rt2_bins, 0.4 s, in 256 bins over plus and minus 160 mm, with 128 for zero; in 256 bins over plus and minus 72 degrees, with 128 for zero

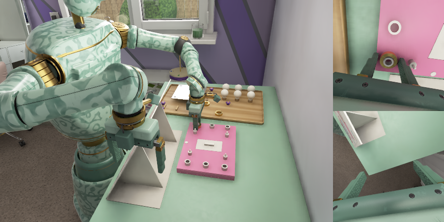R 509 -369 281, 0 1 -100, 100 3 0, 110. L 501 142 39, 1 -1 -100, 8 -100 1, 47. Base. Camera 767 -731 700, -36 76 -54, 92 39 -7

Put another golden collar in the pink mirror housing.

0 128 128 128 128 128 128 0 126 147 160 128 128 122 145 128 128 128
